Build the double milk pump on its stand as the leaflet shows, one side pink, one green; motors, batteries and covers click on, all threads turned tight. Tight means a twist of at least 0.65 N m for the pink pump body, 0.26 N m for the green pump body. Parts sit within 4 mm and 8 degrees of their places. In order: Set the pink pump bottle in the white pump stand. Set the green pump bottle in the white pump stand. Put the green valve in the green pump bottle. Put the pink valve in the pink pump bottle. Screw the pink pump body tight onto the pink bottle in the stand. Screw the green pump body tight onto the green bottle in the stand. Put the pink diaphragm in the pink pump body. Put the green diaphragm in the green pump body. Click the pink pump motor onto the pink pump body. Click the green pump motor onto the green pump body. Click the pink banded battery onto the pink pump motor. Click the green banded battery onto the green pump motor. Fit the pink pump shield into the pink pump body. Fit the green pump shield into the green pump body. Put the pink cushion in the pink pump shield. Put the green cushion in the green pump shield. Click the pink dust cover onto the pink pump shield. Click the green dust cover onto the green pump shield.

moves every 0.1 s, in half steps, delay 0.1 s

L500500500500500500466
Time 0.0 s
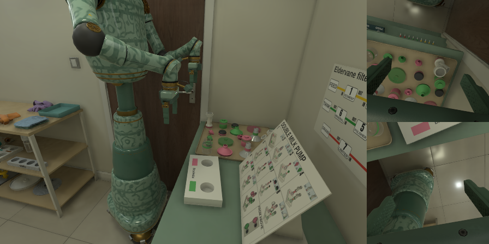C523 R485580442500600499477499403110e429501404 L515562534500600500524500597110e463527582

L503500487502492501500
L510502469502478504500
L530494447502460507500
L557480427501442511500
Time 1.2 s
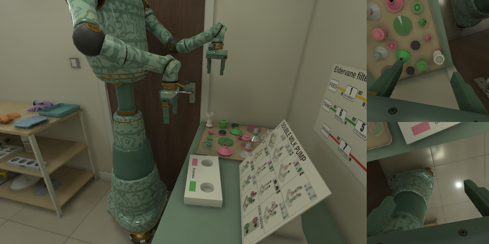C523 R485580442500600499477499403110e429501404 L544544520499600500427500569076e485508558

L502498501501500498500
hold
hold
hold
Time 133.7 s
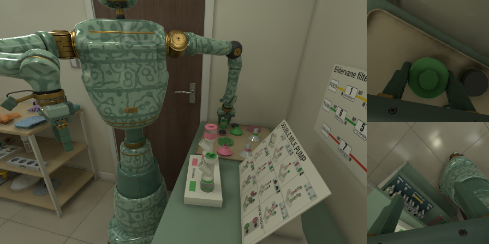C523 R411572371501600499428501569080e341511390 L569635548498594534600501503053e564512517

L500466487498512506500
L503450469493530515500
L507444440491552523500e489436525
L509448406485570530500e490448518
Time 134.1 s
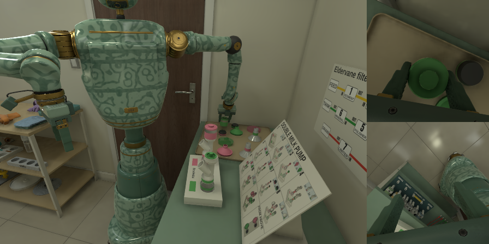C523 R411572371501600499428501569080e341511390 L570627544497595532599508487053e563501522

L509454384483582533500
L507458375480588533500
L503462374480590530500
L501466372478590529500
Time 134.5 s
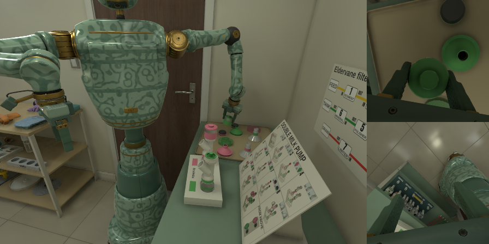C523 R411572371501600499428501569080e341511390 L572617519492597524569523431053e561494525

L497466371476590525500
L491466372475590523500
L490466373475590520500
L486466372473590516500
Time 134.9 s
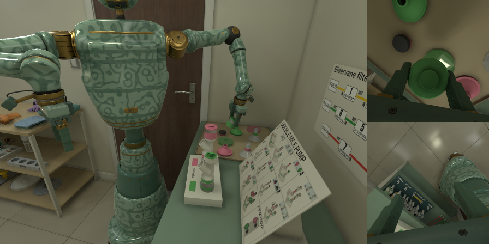C523 R411572371501600499428501569080e341511390 L571609492487598514506515401053e562496523

L481466374471590512500
L477464376471590509500
L473464374469588505500
L469464376469588502500
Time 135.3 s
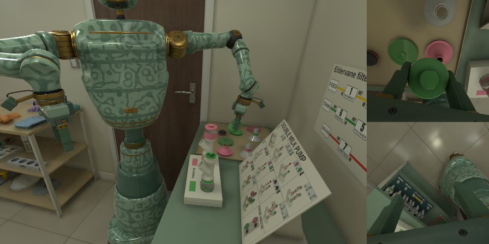C523 R411572371501600499428501569080e341511390 L566601465485599504442494419053e565502518

L465462378467586498500
L459460378467586496500
L455460380465584491500
L451460382466582487500
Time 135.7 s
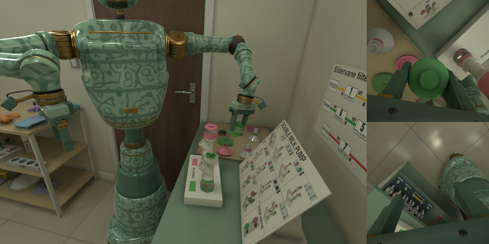C523 R411572371501600499428501569080e341511390 L558593438485598490405483473053e567509509

L444462387466576484500
L439462393466570481500e504522443
L431462396473552485500e500526432
L421464401485526493500e496530415
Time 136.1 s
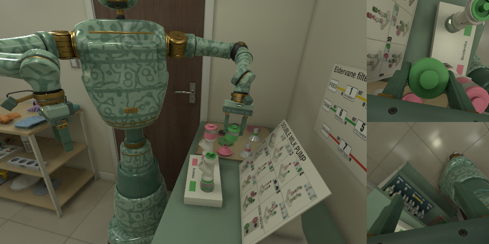C523 R411572371501600499428501569080e341511390 L546584414488596473405496530053e568515495

L416476413494508498500
L420486427494500500500
L438500450494498500500
L465512476496500502500
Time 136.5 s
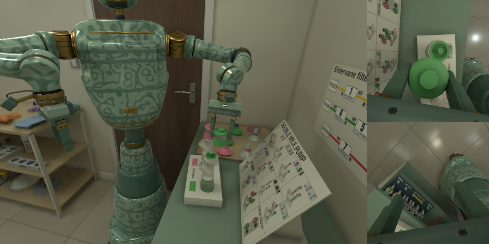C523 R411572371501600499428501569080e341511390 L529580396488594469407500536053e565522478

L487514494
L497508500
L499502502
hold
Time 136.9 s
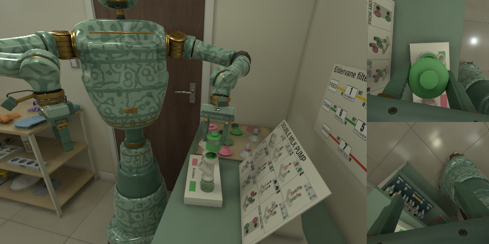C523 R411572371501600499428501569080e341511390 L526583394487594468407500536053e564523477

hold
hold
hold
L502498501
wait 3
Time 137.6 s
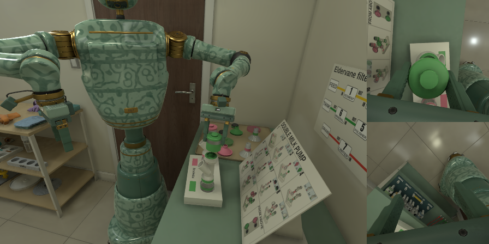C523 R411572371501600499428501569080e341511390 L526583394487594468407500536053e564523477

L494504495498500496500
L489510488
L488514487498500496500
L491514489498500496500
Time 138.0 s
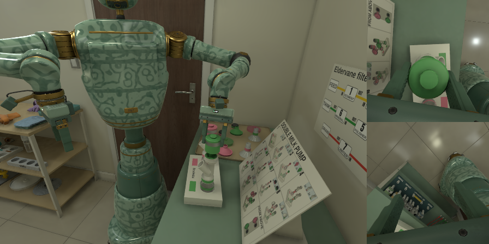C523 R410572371501600499428501569080e341511390 L525585392490594467407502536053e563525475

L494516495
L497516497
L500516500
L500516500
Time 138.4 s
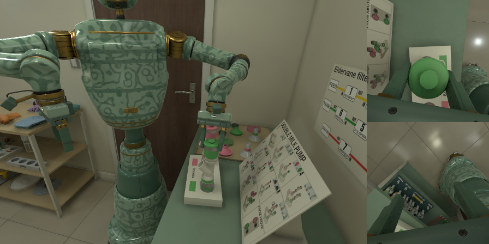C523 R411572371501600499428501569080e341511390 L524588391491594467407503536053e562527473

L499514502
L499514502501500498500
L500516503
L500518506503500500500
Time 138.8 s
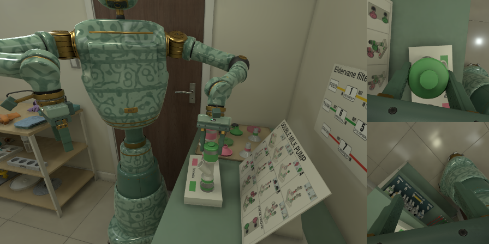C523 R410572371501600499428501569080e341511390 L524591391491594467407504536053e562528473

L499526507504500498500
L500530506
L502532507507500498500
L502530507
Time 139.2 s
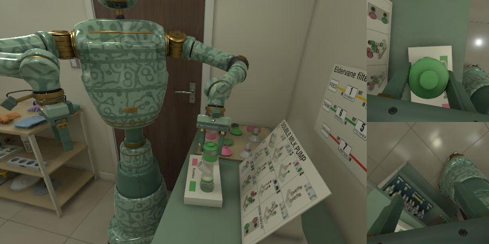C523 R410572371501600499428501569080e341511390 L524591391490594466407504536053e562528473

L502518504504500498500
L502506501503500497500
L502502501
L502502501
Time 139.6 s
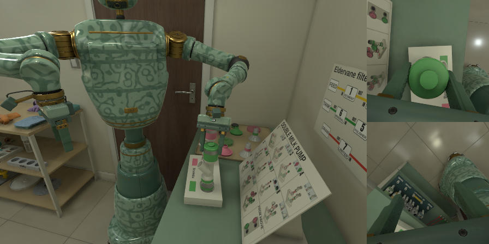C523 R411572371501600499428501569080e341511390 L524591391491594467407503536053e562528473

hold
L502502501501500498500
hold
hold
L500500500500500500500
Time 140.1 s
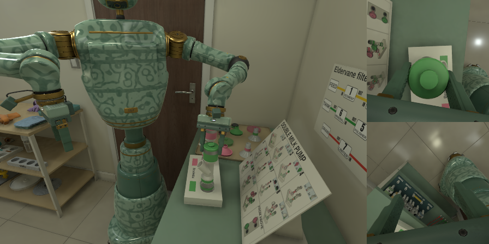C523 R410572371501600499428501569080e341511390 L524591391490594467407503536053e562528473

hold
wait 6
L500498500500500500517
hold
L500500500
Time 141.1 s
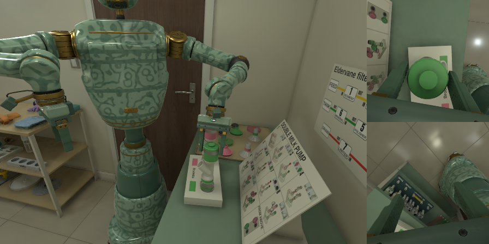C523 R411572371501600499428501569080e341511390 L524591391490594467407503536070e562528473

hold
hold
L502492504
L502484510501500498500
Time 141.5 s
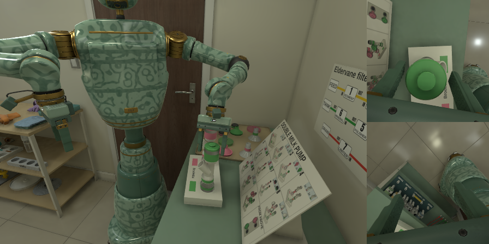C523 R411572371501600499428501569080e341511390 L524591391490594467407503536070e562528473

L504468514
L504450520
L515442526500488500500
L525448535502468501500
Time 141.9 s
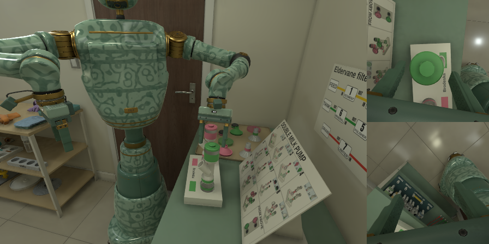C523 R411572371501600499428501569080e341511390 L526581395492594467406504533070e564523477

L548470551503444503500
L575498572503426503500
L588522591503414503500
L586536602503408503500
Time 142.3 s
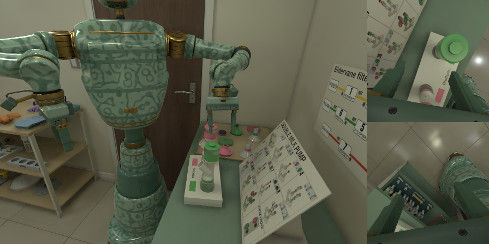C523 R411572371501600499428501569080e341511390 L540580410507594468402501482070e567517492

L578544609504408501500
L569548614506408500500
L559552619504406498500
L551554622503404497500
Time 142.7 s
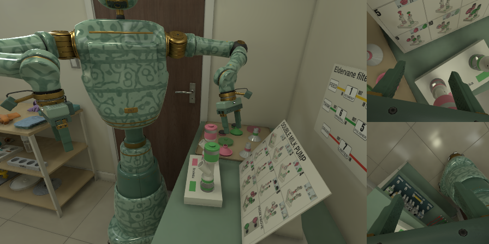C523 R410572371501600499428501569080e341511390 L555590434524595481435501424070e567511507

L540554626503406497500
L532554629504406498500
L523554630503406497500
L516554629503406497500
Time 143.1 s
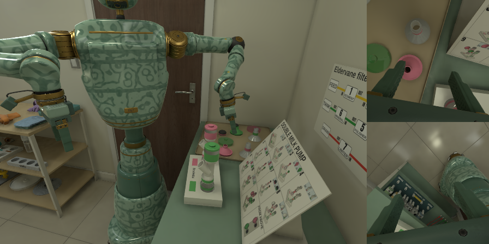C523 R411572371501600499428501569080e341511390 L563602461531595503500503400070e566506514

L509554631503406497500
L503552632503406497500
L498554629501408496500
L493554628501408496500
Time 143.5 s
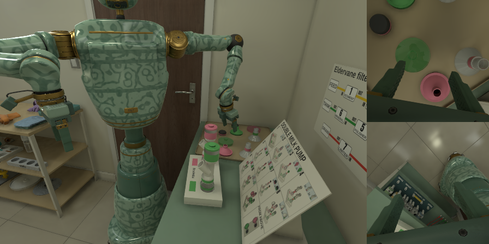C523 R411572371501600499428501569080e341511390 L564614489524594523564503423070e565504517

L489554624501410496500
L488554616501414496500
L491550594500436497500
L497540571500468497500
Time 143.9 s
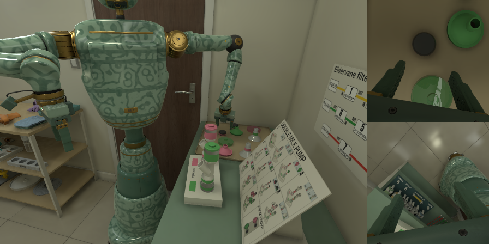C523 R411572371501600499428501569080e341511390 L562627513509594533596501473070e565506517

L499526541500490500500
L500510516
hold
hold
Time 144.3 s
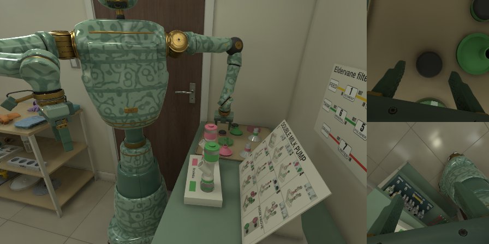C523 R411572371501600499428501569080e341511390 L562630519507594534597501477070e565508517

hold
hold
L498500499
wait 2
L500504500
L503522505
L508540512
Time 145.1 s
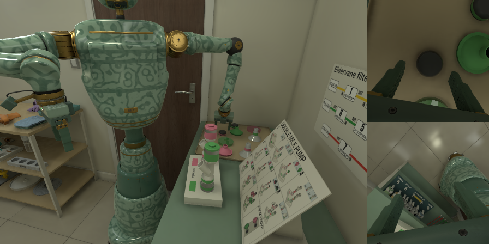C523 R411572371501600499428501569080e341511390 L562631519507594533597501477070e565510516

L508544515500502497500
L505536512
L502520507
hold
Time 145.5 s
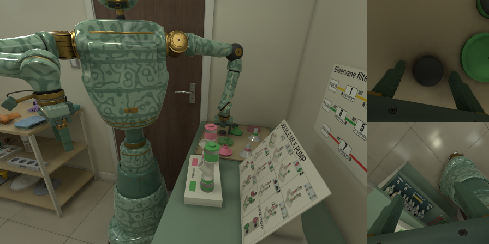C523 R411572371501600499428501569080e341511390 L563640521508594533597500476070e565517513

hold
hold
L500498500500500500460
L500500500500500500460
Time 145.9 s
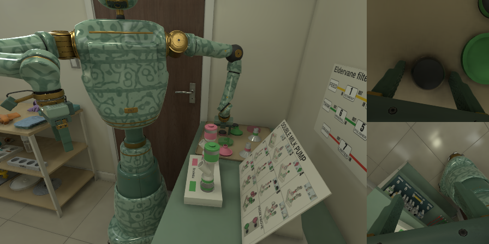C523 R411572371501600499428501569080e341511390 L563640521508594533597500476049e565517513

L500500500500500500460
L500500500500500500490
L500500500500500500490
L500500500500500500490
L500492500
L500480500
L497458492500488500500
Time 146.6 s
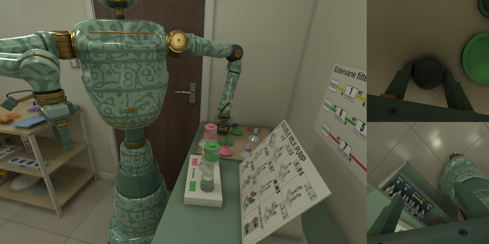C523 R411572371501600499428501569080e341511390 L563639521508594533597500476049e565515514

L491434474500468500500
L483416452500450500500
L474410425500438500500
L466412408500432500500
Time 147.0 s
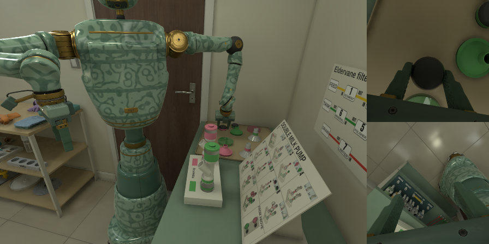C523 R411572371501600499428501569080e341511390 L561624514500594534600499503049e564502519

L462416399502428501500
L462420397502428501500
L459422394499428502500
L456426391499428502500
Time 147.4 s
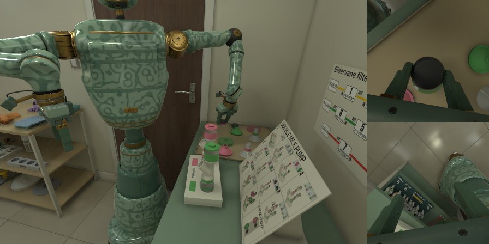C523 R411572371501600499428501569080e341511390 L553606492483594529585499552049e563496521

L454428387500428500500e502506501
L453430386500428500500
L454432385500428500500
L452436383499430502500
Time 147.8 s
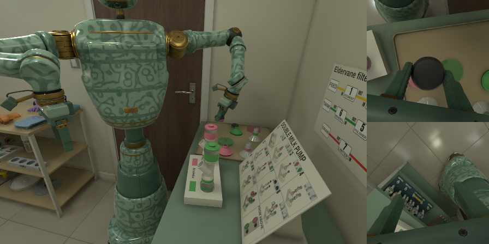C523 R411572371501600499428501569080e341511390 L543590469471594516547499588049e564498519

L454440382499432502500
L458448386499436502500
L464458388500442500500
L477476407500458500500
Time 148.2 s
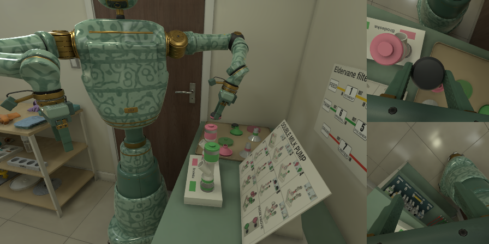C523 R411572371501600499428501569080e341511390 L534578444466594500501500600049e567506510

L494494437497476500500
L503504466
hold
hold
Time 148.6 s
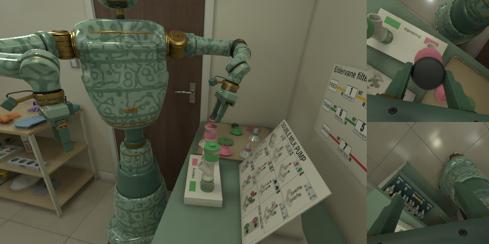C523 R411572371501600499428501569080e341511390 L533577432466594495485500599049e567511505

hold
hold
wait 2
L500500503
hold
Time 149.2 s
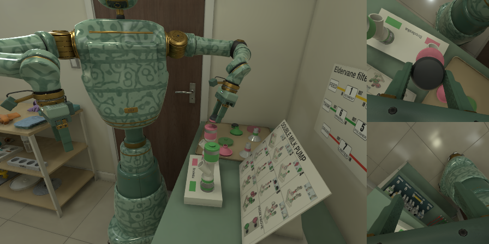C523 R411572371501600499428501569080e341511390 L533577432466594494485501599049e567511505

hold
hold
L492502501
L483506501497500500500
L482508503
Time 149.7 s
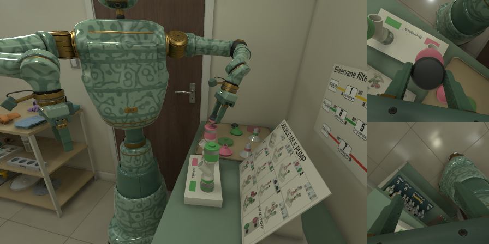C523 R411572371501600499428501569080e341511390 L531578432466594494485501599049e567511505

L485508503
L489510501499500502500
L494514500
L499518502
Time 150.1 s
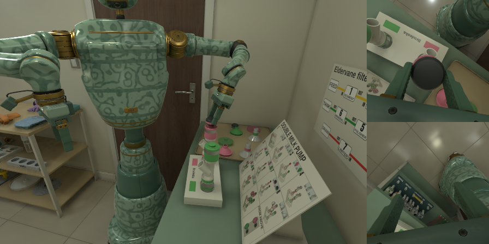C523 R411572371501600499428501569080e341511390 L529580433465594493485502599049e567512505

L499520502
L499518502
L497514503501500498500
L497516503
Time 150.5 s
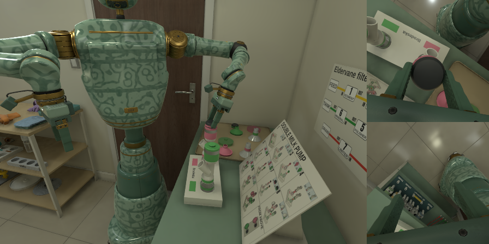C523 R410572371501600499428501569080e341511390 L529583433466594493485502599049e567513504

L497520503501500498500
hold
L499518504
L500510503
